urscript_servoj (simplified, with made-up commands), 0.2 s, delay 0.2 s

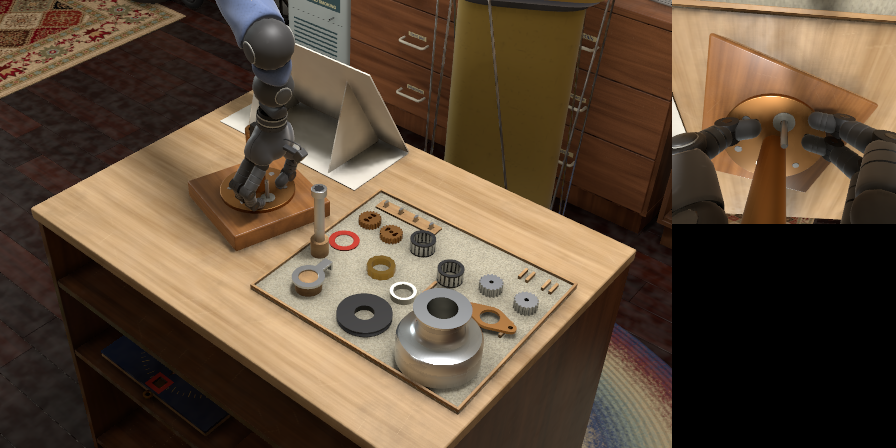R joints 89 57 -115 103 -72 -9 164, 661 -458 61, -6 -10 -99, 89 -47 0, 52, tips 0 -39 160, 15 37 160, -15 33 160. Torso joints 835. Base. Camera 2101 -9 1175, -77 -16 -62, -21 98 0
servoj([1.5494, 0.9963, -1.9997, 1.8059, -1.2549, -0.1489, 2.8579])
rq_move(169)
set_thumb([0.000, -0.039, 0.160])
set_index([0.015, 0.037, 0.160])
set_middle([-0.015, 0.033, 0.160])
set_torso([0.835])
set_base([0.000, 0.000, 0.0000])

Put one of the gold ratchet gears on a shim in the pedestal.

servoj([1.6099, 1.0098, -1.9712, 1.8795, -1.3226, -0.1389, 2.7373])
rq_move(178)
set_thumb([0.000, -0.035, 0.158])
set_index([0.015, 0.033, 0.160])
set_middle([-0.015, 0.034, 0.160])
